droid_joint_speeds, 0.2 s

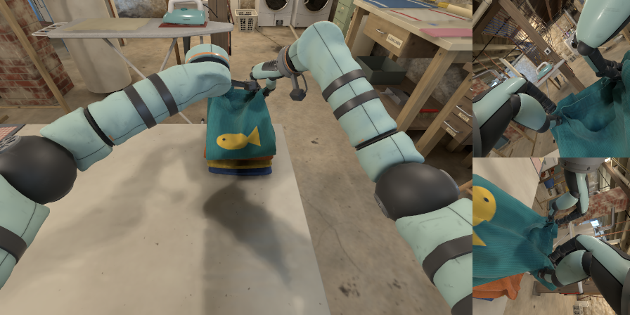R joints 88 23 -16 56 75 -82 -19, 760 -66 173, 43 -4 -90, 42 89 17, 1, tips 16 31 104, 18 47 105, 4 43 106. L joints 98 31 -58 68 49 -82 95, 768 46 177, 44 -3 -90, -89 -16 -43, 1, tips 9 -29 104, 15 -41 105, 4 -44 106. Torso joints 141. Base. Head 0 29. Camera 227 0 452, 72 0 -70, 0 -100 0

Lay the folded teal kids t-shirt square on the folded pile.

[0.06, -0.09, 0.02, -0.42, -0.05, 0.30, -0.37, 1.00, 0.000, 0.000, 0.000, 0.000, 0.000, 0.000, 0.000, 0.000, 0.000, -0.02, -0.14, -0.06, -0.36, -0.14, 0.30, -0.13, 1.00, 0.000, 0.000, 0.000, 0.000, 0.000, 0.000, 0.000, 0.000, 0.000, 0.000, 0.000, 0.000, 0.00, 0.00, 0.00]
